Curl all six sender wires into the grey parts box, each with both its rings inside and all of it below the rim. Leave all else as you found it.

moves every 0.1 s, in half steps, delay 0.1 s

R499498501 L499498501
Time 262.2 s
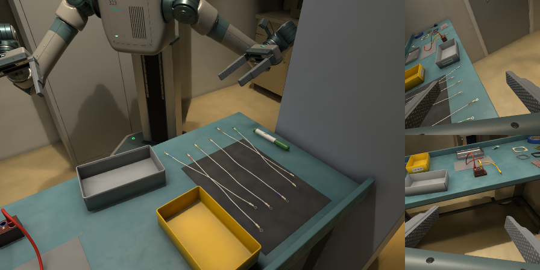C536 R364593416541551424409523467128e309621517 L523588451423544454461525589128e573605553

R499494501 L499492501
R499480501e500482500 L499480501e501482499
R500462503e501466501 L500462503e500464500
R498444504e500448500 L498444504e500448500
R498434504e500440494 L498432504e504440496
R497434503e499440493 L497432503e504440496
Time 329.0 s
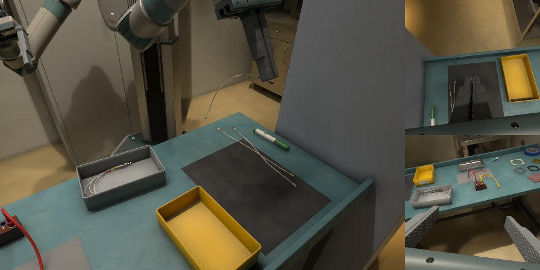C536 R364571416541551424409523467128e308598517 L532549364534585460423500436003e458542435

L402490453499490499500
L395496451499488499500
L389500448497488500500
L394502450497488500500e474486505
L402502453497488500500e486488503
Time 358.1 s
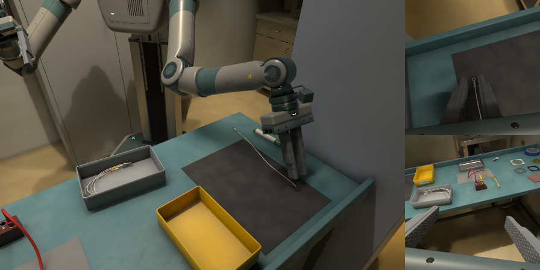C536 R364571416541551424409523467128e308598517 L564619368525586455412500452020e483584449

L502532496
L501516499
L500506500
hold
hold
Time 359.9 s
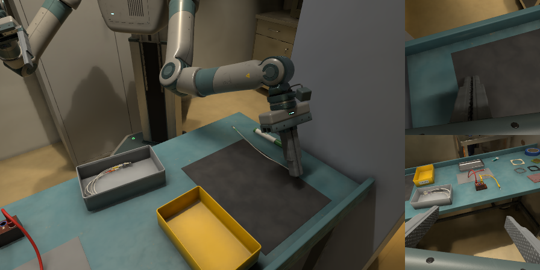C536 R364571416541551424409523467128e308598517 L563614370525586455413500452003e481583448

L476364542e467428460
L478364541e457410455
L477366539e460402455
L479370536e464392457
L484380529e470394463
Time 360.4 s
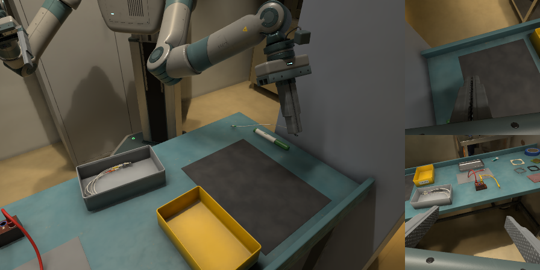C536 R364571416541551424409523467128e308598517 L557583379525585455413500452003e472564439

L490390521e478400468
L494402511e481402474
L494412503e483412480
L489422497500498500500e483426486
L482430493500496500500
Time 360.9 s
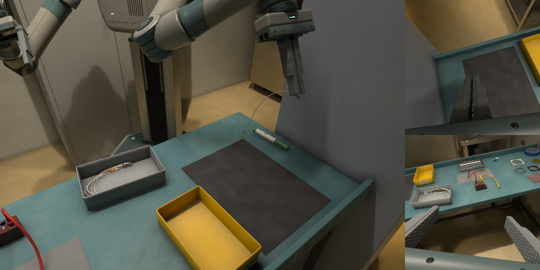C536 R364571416541551424409523467128e308598517 L555564382525586455413500452003e469547434

L473436490
L466440485500494500500
L459448481500494500500
L452456476499492499500
L443464472499492499500
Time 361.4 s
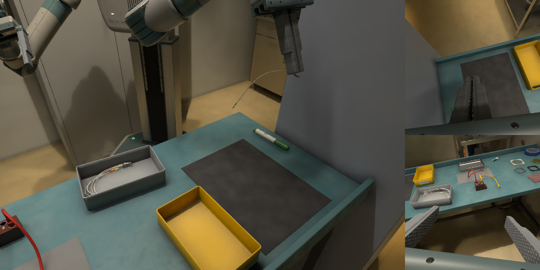C536 R364571416541551424409523467128e308598517 L549550378527586456414500448003e463536433

L434470466499490499500
L426476463500488500500
L420482460500488500500
L412490457500488500500
L409492454499486499500
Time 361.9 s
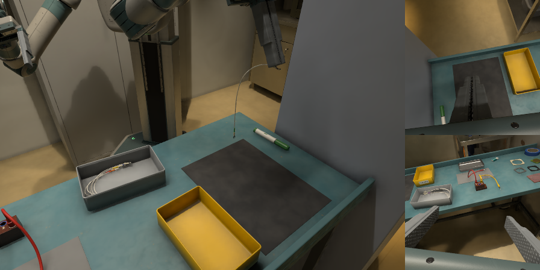C536 R364571416541551424409523467128e308598517 L536545372530586458418500442003e455534434

L405494453497486500500
L406496454497486500500e466512513
L408496453497486500500
L408498453500486500500
L406496451499486501500
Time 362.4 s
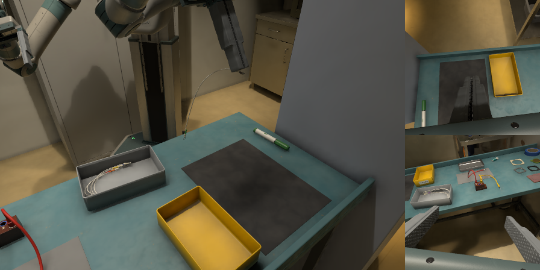C536 R364571416541551424409523467128e308598517 L516544361535585461425501434003e445535438

L405494453497488500500
L412494457497488500500
L420496460499488499500
L434496466500490500500
L447496473499492501500
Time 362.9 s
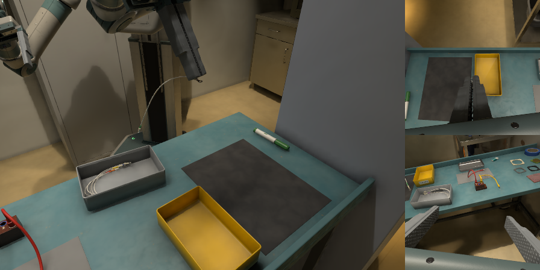C536 R364571416541551424409523467128e308598517 L496543350539585465432501426003e439530440

L464496482
L476498490499496501500
L487498495
L496498498
hold
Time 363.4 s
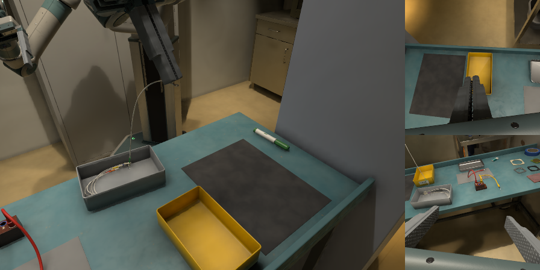C536 R364571416541551424409523467128e308598517 L489543347540585466435500424003e439528440

hold
hold
hold
L504498504
L506500503
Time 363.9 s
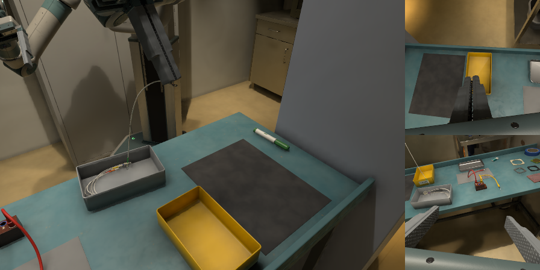C536 R364571416541551424409523467128e308598517 L489543347540585466435500424003e439528440

hold
hold
L503498503
hold
hold
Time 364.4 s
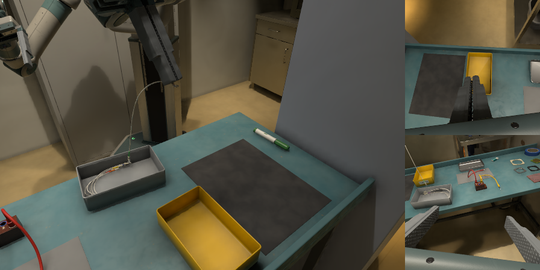C536 R364571416541551424409523467128e308598517 L489543347540585466435500424003e439528440

hold
hold
hold
hold
hold
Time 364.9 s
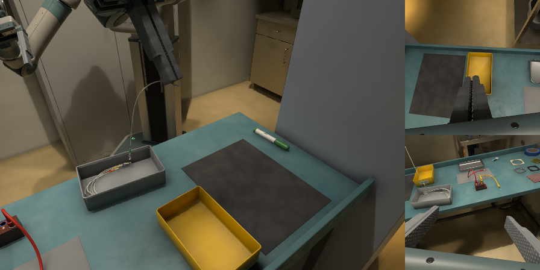C536 R364571416541551424409523467128e308598517 L489543347540585466435500424003e439528440

hold
hold
hold
L506518506
L510540510
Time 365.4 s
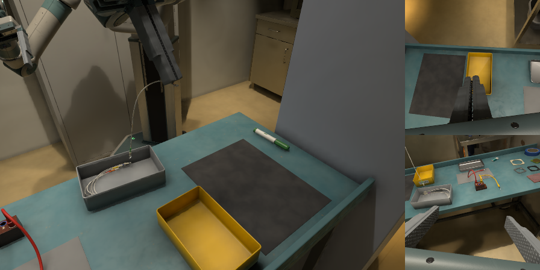C536 R364571416541551424409523467128e308598517 L489543347540585466435500424003e439529440

L515574522500498500500
L516594534500494500500
L515600550500488500500e477594528
L510596560500482500500e485604531
L499588559497474500500e491602531
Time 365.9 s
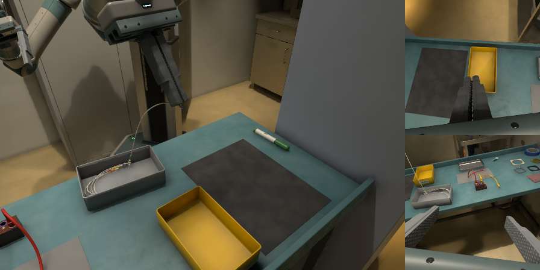C536 R364571416541551424409523467128e308598517 L491557351541585466437499422003e435540443

L483582552496470501500e495592530
L470574538494466503500e494570528
L461566526494466503500e498554521
L457558516493468504500e502544517
L457554513493468504500e500532514
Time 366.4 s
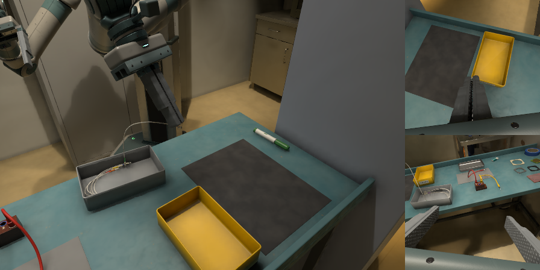C536 R364571416541551424409523467128e308598517 L487576361547584474457496410003e432560451

L457550510493468504500e494520514
L457550510493468504500
L460548513491468503500
L467548518490466501500e497520511
L473546521489464500500e507528510
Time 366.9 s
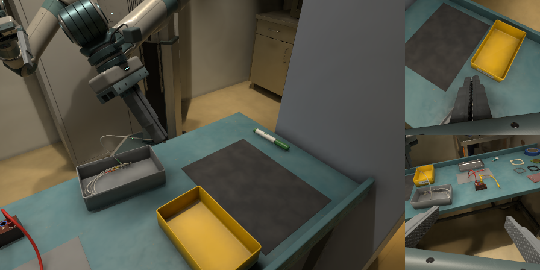C536 R364571416541551424409523467128e308598517 L478586363550584480477491403003e430563453

L477546522489464500500e510528507
L480546522487464501500e511526506
L483544522487464501500e513524505
L481544524487462501500e510520504
L484544524489462500500
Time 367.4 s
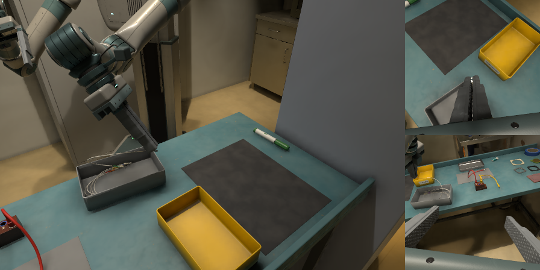C536 R364571416541551424409523467128e308598517 L473596367555582486503482402003e431569456

L484546524489464500500
L484550524489464500500e507512504
L487556521487466501500e517520503
L493560518487466501500e521520499
L498564513487468501500
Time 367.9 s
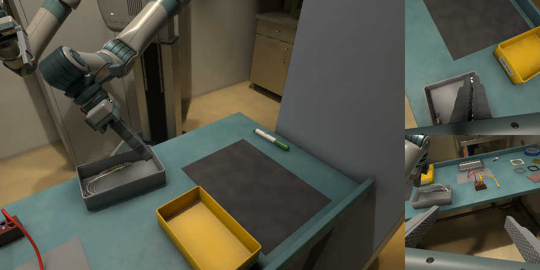C536 R364571416541551424409523467128e308598517 L468607372558581495531472409003e433574458

L500566511487472501500
L501554507490480501500
L501538504493486501500
L503518503
L503508503497496500515
